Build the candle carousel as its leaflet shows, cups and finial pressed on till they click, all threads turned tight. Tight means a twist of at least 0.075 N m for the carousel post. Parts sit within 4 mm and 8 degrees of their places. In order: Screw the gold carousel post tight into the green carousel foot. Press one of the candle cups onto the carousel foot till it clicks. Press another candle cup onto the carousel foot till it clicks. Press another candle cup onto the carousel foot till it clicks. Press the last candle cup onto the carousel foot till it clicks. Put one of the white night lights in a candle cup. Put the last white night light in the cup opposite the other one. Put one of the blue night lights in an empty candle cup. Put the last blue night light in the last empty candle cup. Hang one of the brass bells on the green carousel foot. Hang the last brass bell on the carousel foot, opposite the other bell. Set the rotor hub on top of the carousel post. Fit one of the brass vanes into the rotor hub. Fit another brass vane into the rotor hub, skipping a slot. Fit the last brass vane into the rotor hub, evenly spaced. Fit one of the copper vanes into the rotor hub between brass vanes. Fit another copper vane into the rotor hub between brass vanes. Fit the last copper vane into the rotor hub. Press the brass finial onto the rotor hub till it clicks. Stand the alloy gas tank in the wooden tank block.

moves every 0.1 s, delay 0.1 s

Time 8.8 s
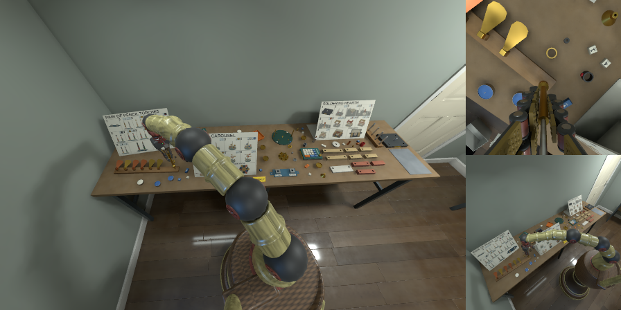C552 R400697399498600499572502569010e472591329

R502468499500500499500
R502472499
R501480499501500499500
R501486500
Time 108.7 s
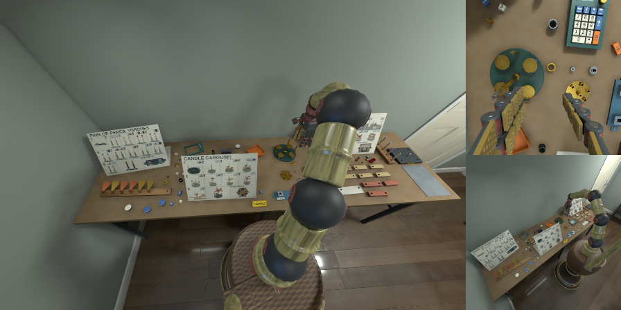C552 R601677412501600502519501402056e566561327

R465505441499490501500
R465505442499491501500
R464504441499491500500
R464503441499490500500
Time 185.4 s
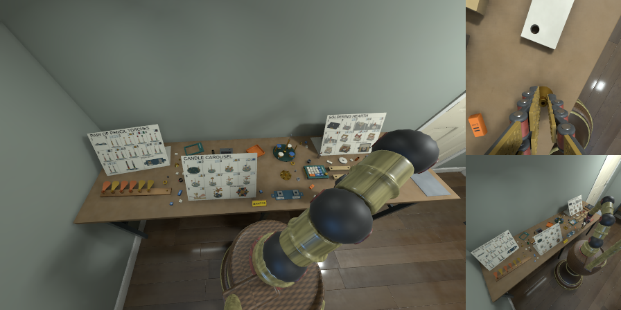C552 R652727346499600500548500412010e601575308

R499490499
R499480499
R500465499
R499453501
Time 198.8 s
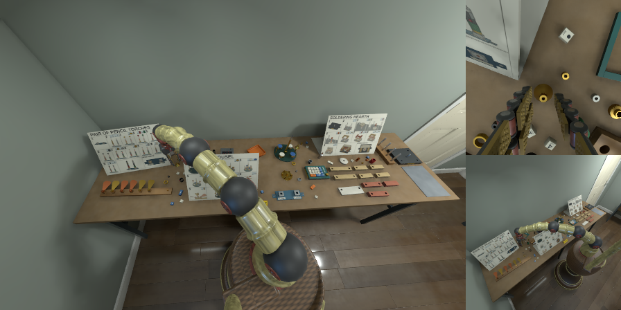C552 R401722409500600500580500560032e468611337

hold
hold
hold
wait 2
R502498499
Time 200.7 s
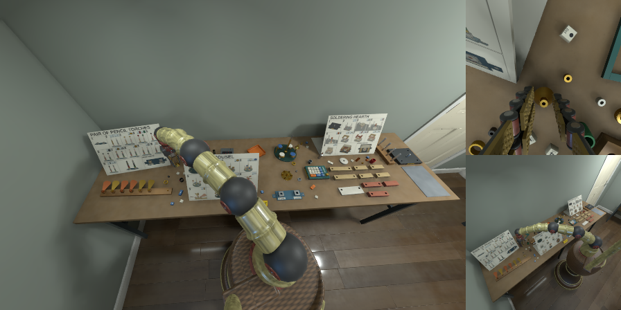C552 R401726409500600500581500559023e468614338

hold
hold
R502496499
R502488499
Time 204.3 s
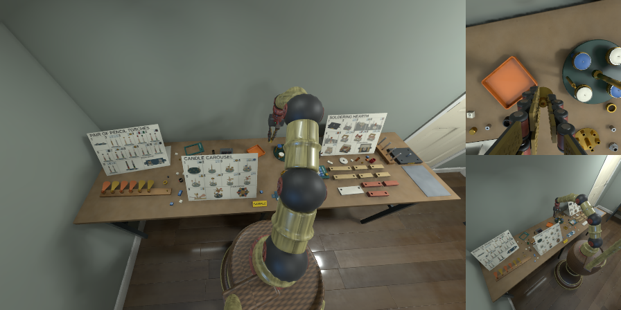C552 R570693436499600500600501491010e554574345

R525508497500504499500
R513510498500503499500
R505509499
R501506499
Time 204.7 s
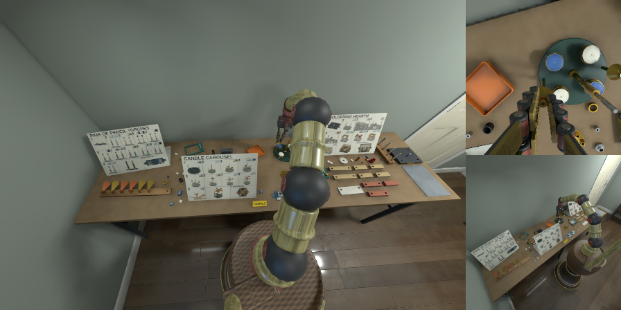C552 R582697436499600499599501485010e559577346

R499504498
R499501498
hold
hold
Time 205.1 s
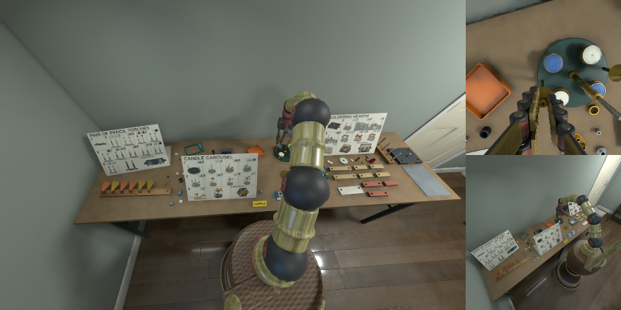C552 R582699436500600500599500485010e560579346

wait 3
R498498498
R497498498
hold
hold
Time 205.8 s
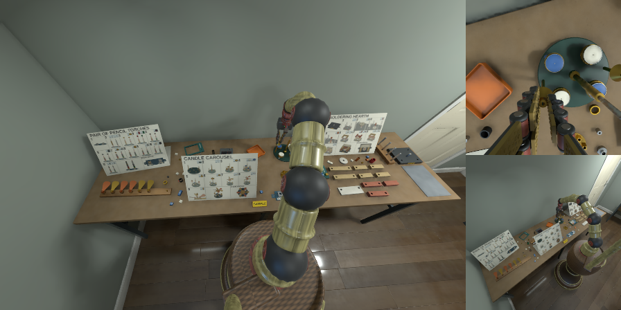C552 R581699435500600500599500485010e560578346

hold
R500503499
R500508499501500500500
R500511499
R500509499
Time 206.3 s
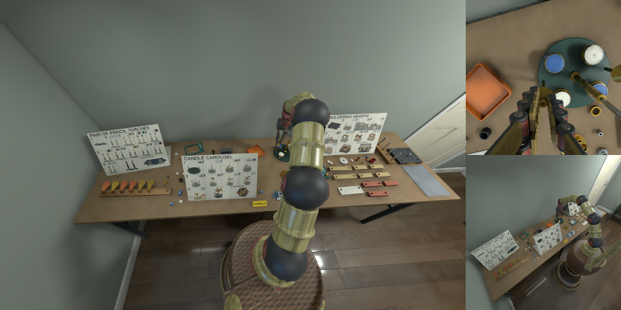C552 R582701436500600500599500485010e560579347

R500506499501500500500
R500503499
hold
hold
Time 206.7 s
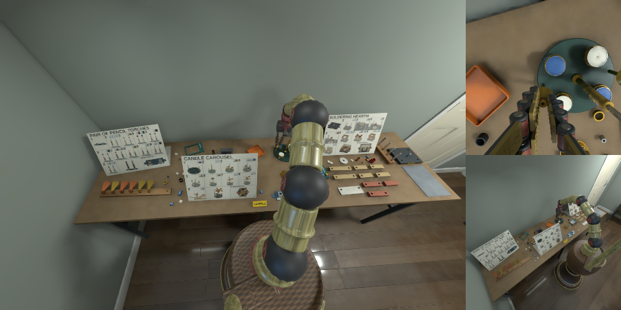C552 R582705436499600501599501485010e560581348

hold
R499499498500500499500
R498501497
hold
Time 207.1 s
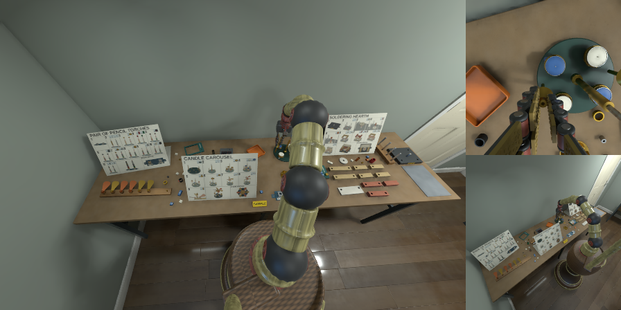C552 R582705436500600501599500485010e560581348

hold
hold
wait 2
R500498499
R500499500
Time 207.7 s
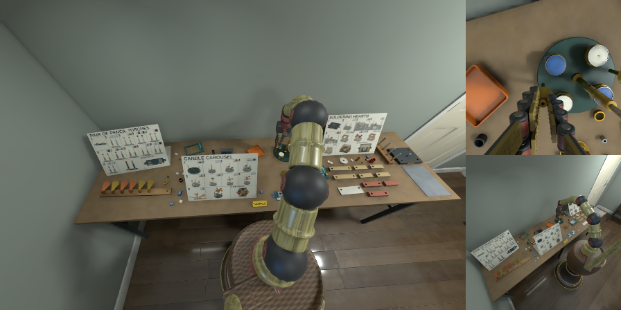C552 R582706436500600501599500485010e560581348

R500501500
R500502499
R500503498
R500498499
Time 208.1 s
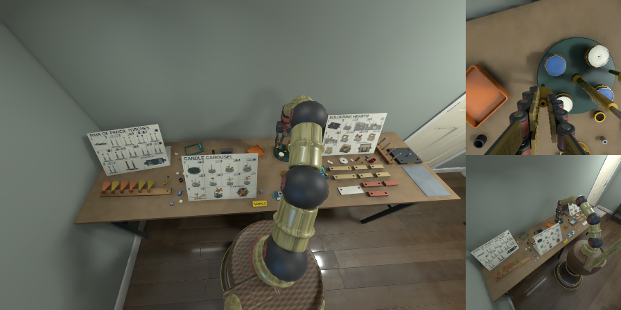C552 R582707436500600501599500485010e560582349

hold
hold
hold
hold
hold
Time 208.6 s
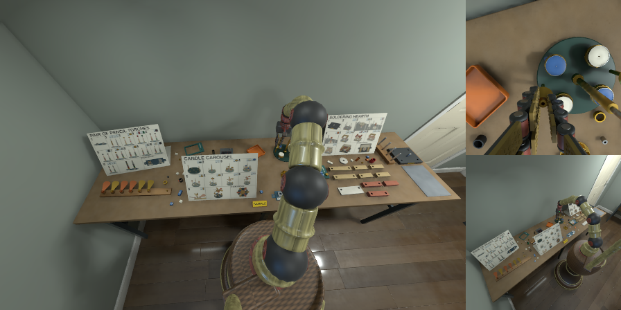C552 R582707436500600501599500485010e560582348

R500495499
R500494499
R500494499
R499496498
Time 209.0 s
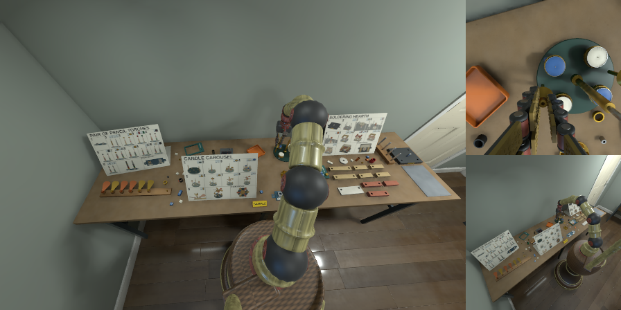C552 R582706436500600501599500485010e560581348

hold
hold
R499498498
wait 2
R499499498
R499501498
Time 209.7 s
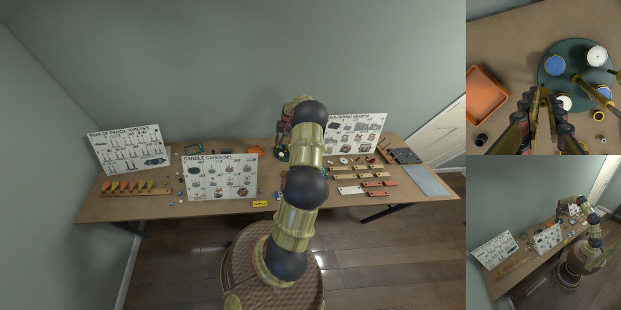C552 R582705436500600501599500485010e560581348

hold
hold
hold
hold
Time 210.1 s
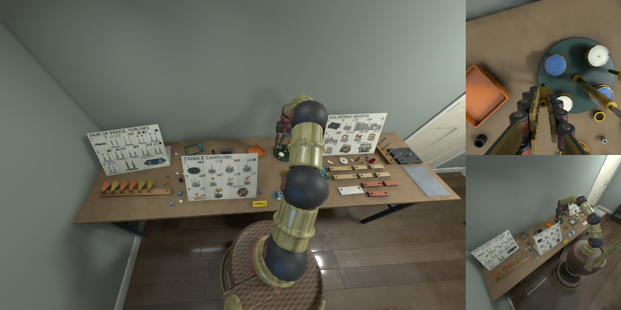C552 R582706436500600501599500485010e560581348

hold
R500499499
R500500499
R499502499
R499503499
R499505499
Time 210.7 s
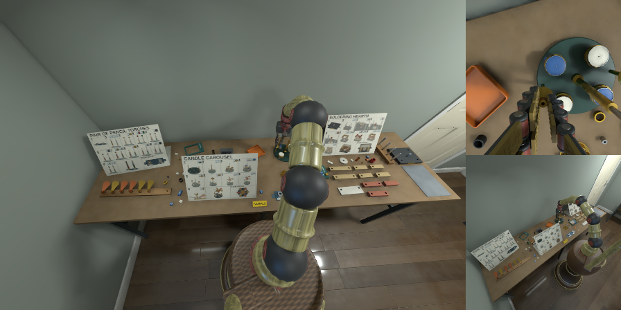C552 R582707436500600501599500485010e560582348

R500504499
R500504499
R500504499500500500500
R499504499
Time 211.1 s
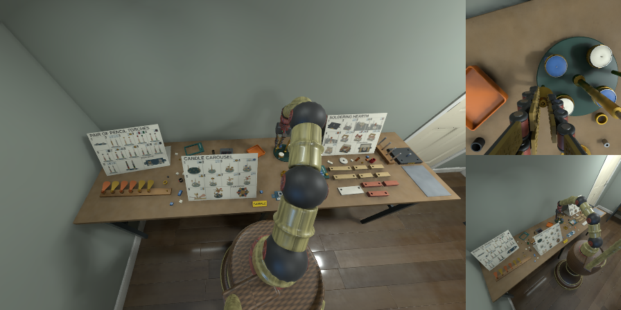C552 R582709436500600501599500485010e560583349

R499503499
R499498499
hold
hold
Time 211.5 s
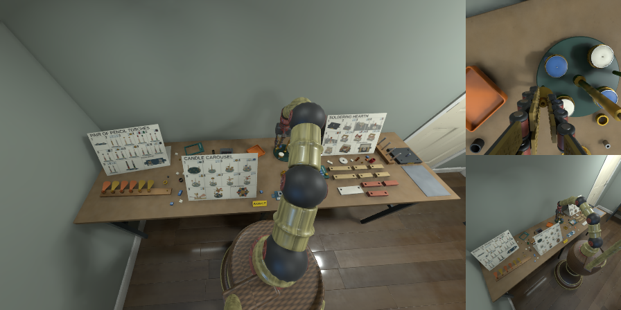C552 R582710436500600501599500485010e560584350

hold
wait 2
R500498499500500500512
hold
hold
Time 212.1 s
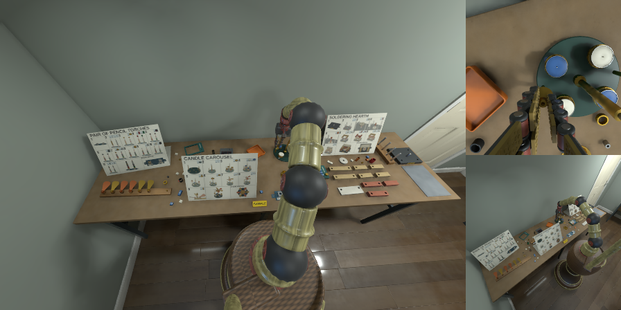C552 R582710436500600500599500485010e560584350

hold
hold
hold
R499498498
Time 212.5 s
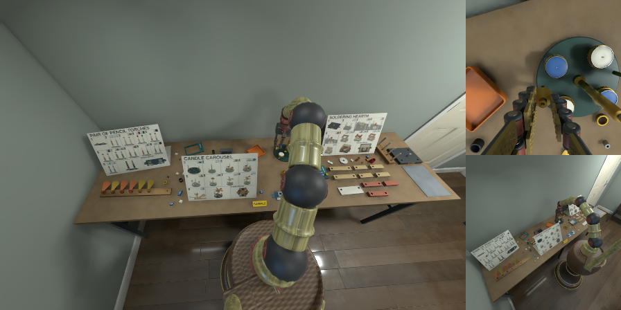C552 R582710436500600500599500485022e560584350

hold
R499494498
R499487499
R501479494500501500523
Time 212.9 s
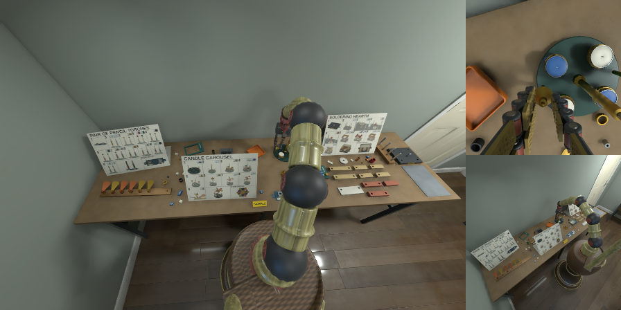C552 R582709436500600500599500485022e560584349

R503475482
R506478467500502500500
R509489455500503500500
R511500448500504500500
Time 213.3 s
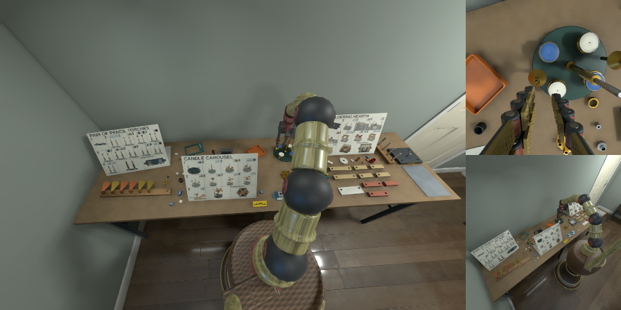C552 R584701427500600501598500483027e560575343

R511505447499504500500
R511505447499504500500
R510504447499503500500
R510505449499503500500
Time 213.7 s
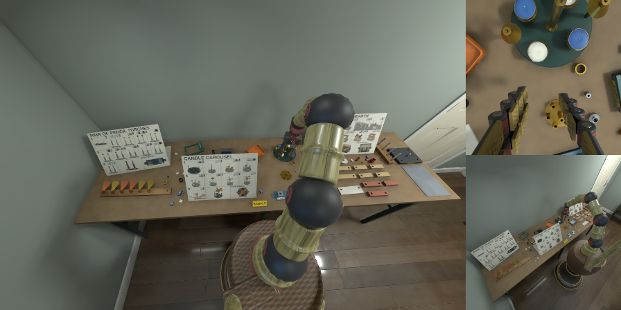C552 R588703405500600501597500477045e562566332

R509506454499503500500
R507510463499503500500
R504513476
R502514488499501500500
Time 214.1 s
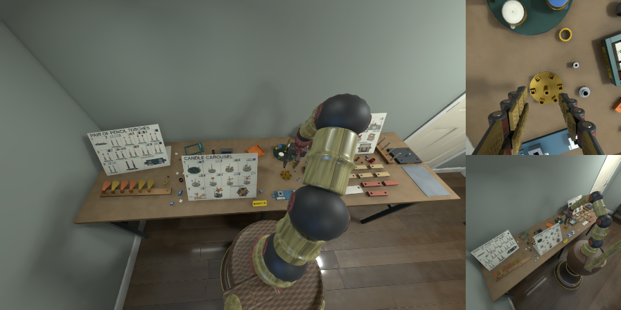C552 R592707389500600501596500473045e564561324

R500512494499501500500
R500508497
R500504498
R500501498
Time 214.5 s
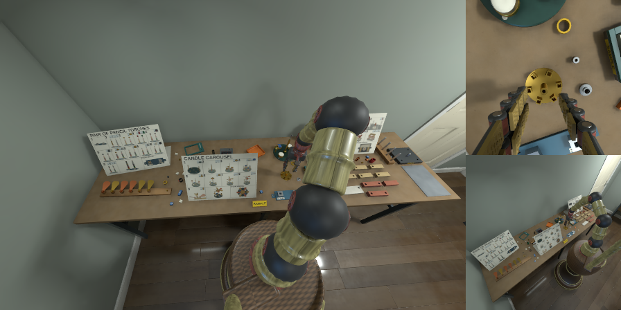C552 R592713387500600500596500472045e565563324

hold
hold
hold
R499505500501500500489
R500512500
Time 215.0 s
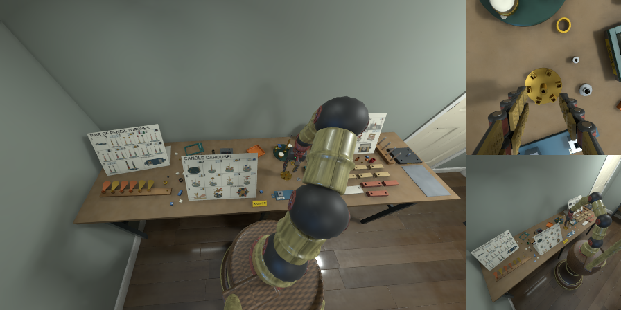C552 R592713387500600500596500472045e566564325

R500516499
R500513499
R499509499
R499504499
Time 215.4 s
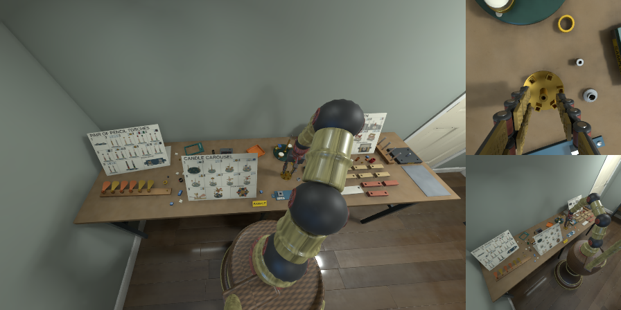C552 R592720387500600500596500472034e567567328

R499501498
hold
hold
hold
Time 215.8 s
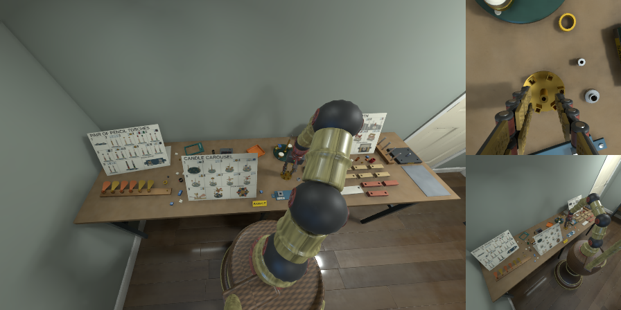C552 R592721387500600500596500472034e567568328

R500505499500500499500
R500511499
R500512499499500500500
R500506500
R500502499
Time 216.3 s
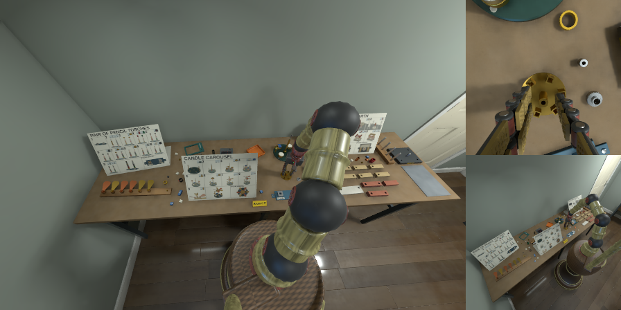C552 R592725387500600500596500472034e568571331

hold
hold
R499498498501500500473
hold
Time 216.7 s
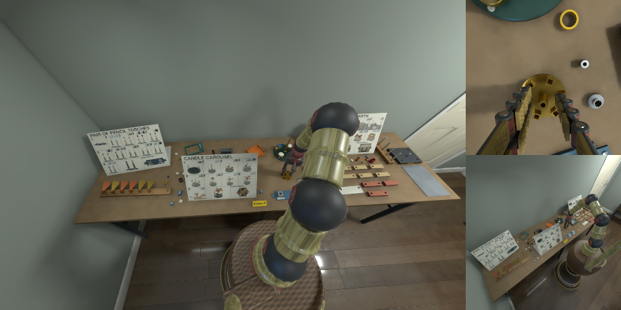C552 R592726387500600500596500472034e568572331

hold
hold
hold
hold
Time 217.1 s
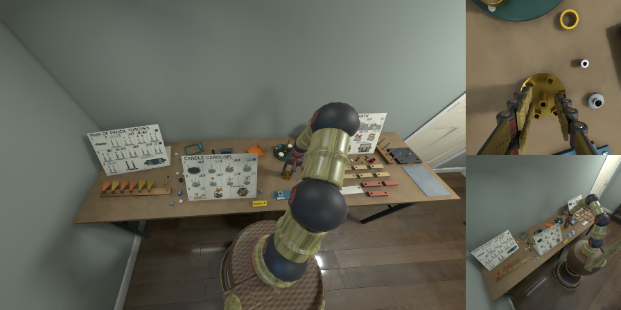C552 R592726387500600500596500472029e568571331

hold
hold
hold
R500498499500500500495
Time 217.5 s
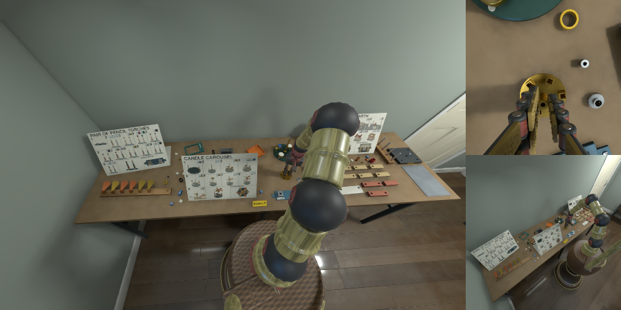C552 R592726387500600500596500472012e568571331

R500497499
R500490499
R499479499
R499464499
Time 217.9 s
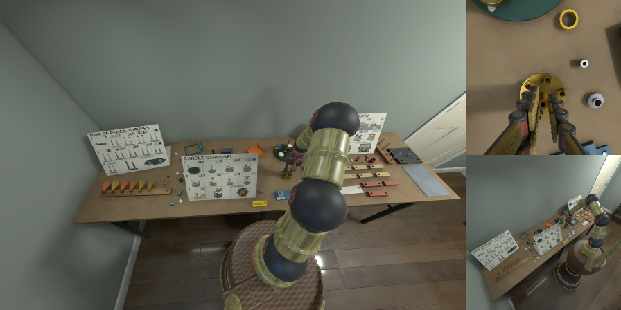C552 R592725387500600500596500472012e568571330

R500452499
R500445501
R501445504
R502447514499499500500
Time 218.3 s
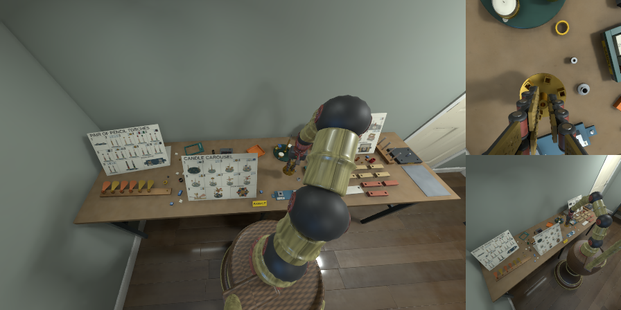C552 R592708387500600501596500472012e564560322

R504452525499498500500
R505459537499497500500
R506467543500496500500
R506471546500496500500
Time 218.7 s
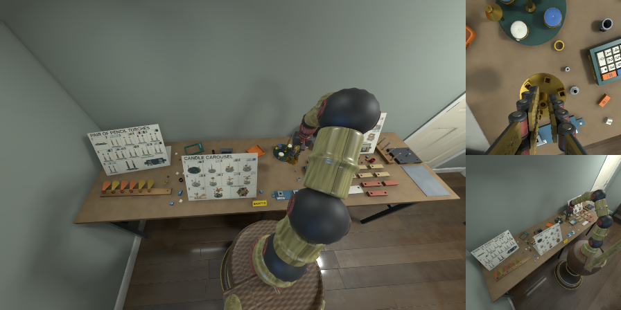C552 R594688397500600500597500475012e562555320

R507471547501496500500
R507470546501496500500
R506471545501496500500
R505473543501496499500
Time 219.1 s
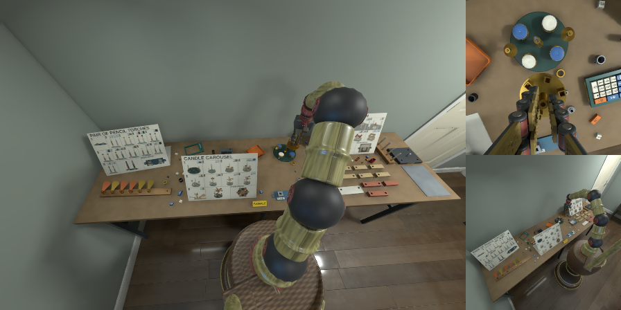C552 R597677416500600499598500480012e564560329

R505477539501497499500
R504487530501497500500
R503497521
R502504510501498500500
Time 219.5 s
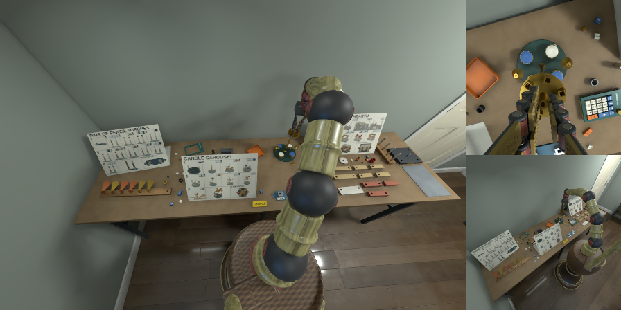C552 R599668432500600499599500485012e566568338

R500505503
R499505499
R499503498
hold
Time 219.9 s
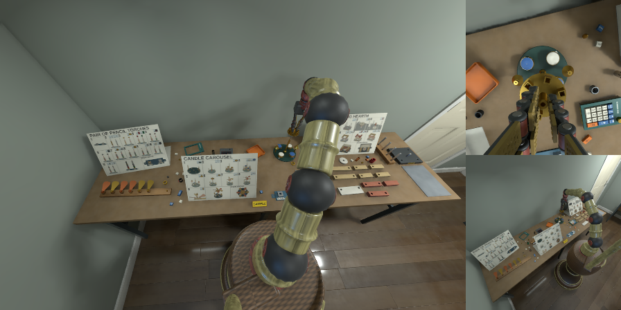C552 R600671436500600499599500487012e566571341

R500499499
hold
hold
R499499498501502500500
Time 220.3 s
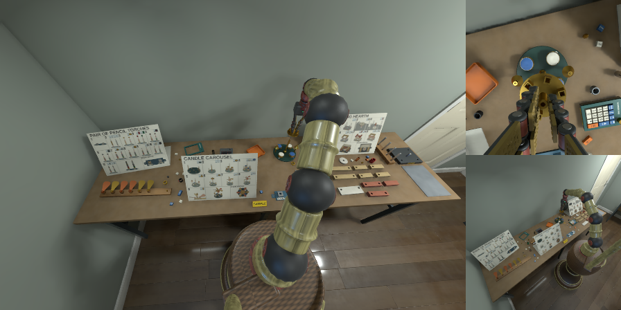C552 R600672436500600499599500487012e566571341

R498502498501504500500
R498504498501505500500
R499504498501505500500
R499502498
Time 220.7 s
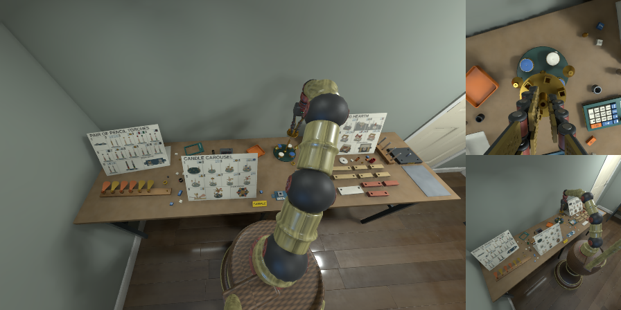C552 R600674436500600500598500483012e566571341

R499500498501502500500
hold
hold
hold
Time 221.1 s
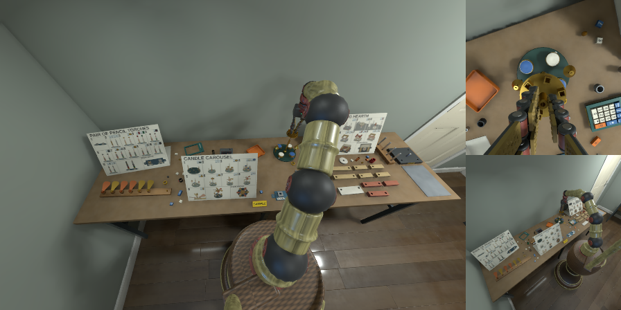C552 R600675436500600501598500479012e566571340

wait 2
R499499498499500500500
R499501498
R499503499
R500503499
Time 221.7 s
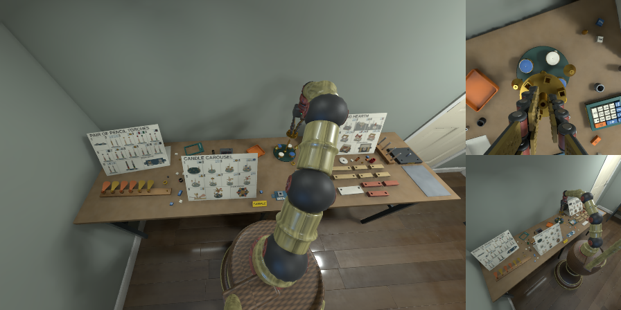C552 R599676436500600500598500479012e566572341

R500503498
R499503498
R499503498
R499503499
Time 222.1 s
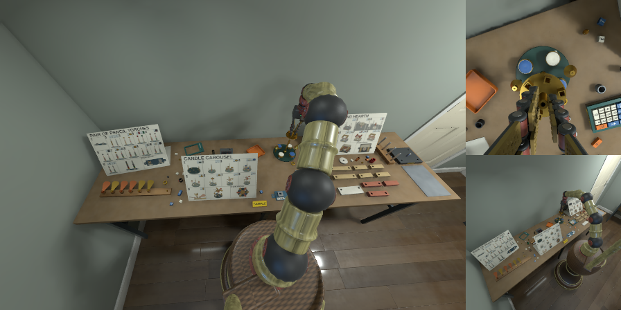C552 R600678436500600500598500479012e567573342

R499503499
R500503499
R500503498
R499503498
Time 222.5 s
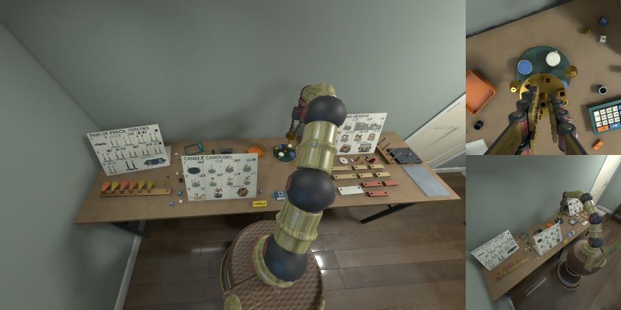C552 R600681436500600500598500479012e567574342

R499503498
R499502499
R499503499
R499503499
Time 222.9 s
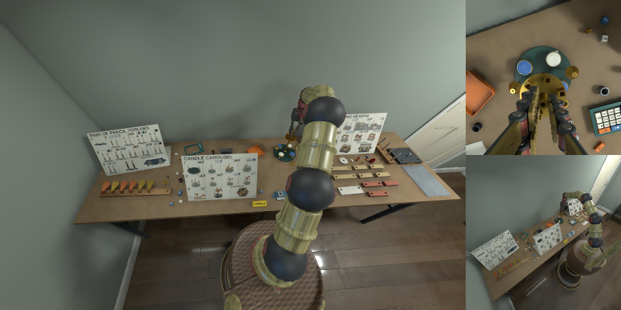C552 R600683436500600500598500479012e567575343

R499504498
R500503498
R500503498
R499503499
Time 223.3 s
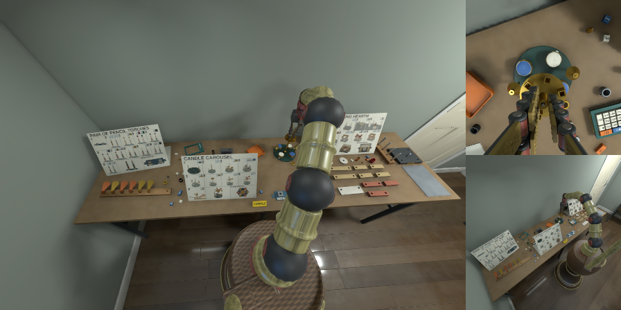C552 R600685436500600500598500479012e567576343

R499503498
R499503498
R499503498
R500504499
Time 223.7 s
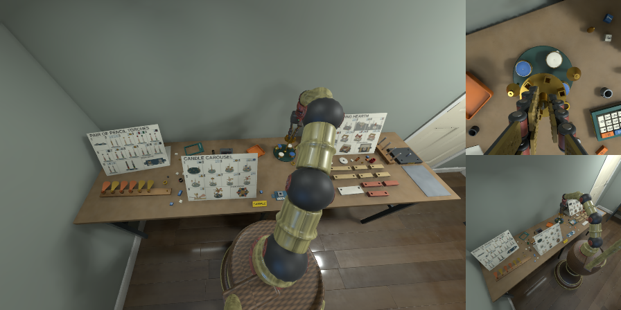C552 R600688436500600500598500479012e567576344

R500503499
R499498499
hold
hold
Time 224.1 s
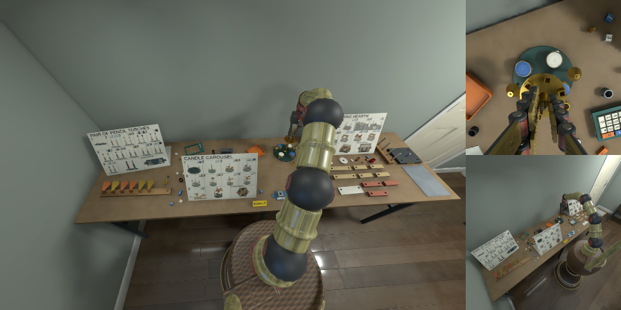C552 R600688436500600500598500479012e568577345

hold
hold
hold
R500498498500500500512
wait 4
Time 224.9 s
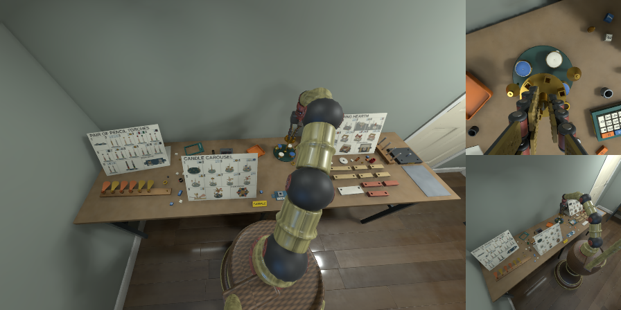C552 R600688436500600500598500479012e567577344

hold
hold
R499491499
R498482499501500500521
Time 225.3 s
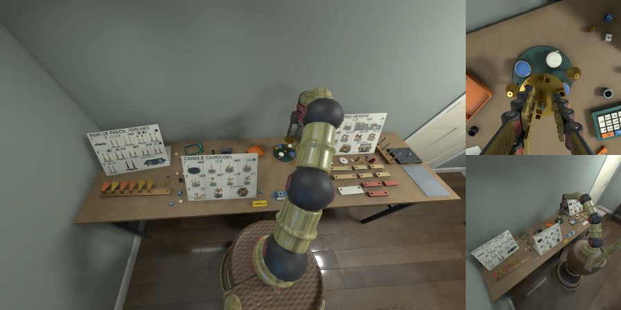C552 R600688436500600500598500479024e567577344

R493469498501499500500
R484461496500496500500
R465469495500492500500
R446487492500487500500
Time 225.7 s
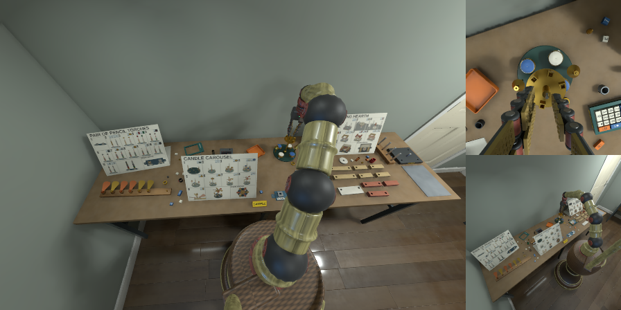C552 R597678435500600501598500481026e565571341

R435501491499485500500
R434501491499484500500
R436501491500484500500
R436500490500484500500
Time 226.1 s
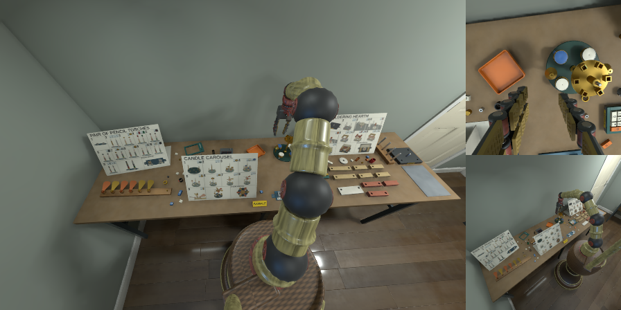C552 R573675433501600500600499501045e554565337

R435500490500484501500
R435500490500484501500
R435500491500485501500
R435501491500485501500
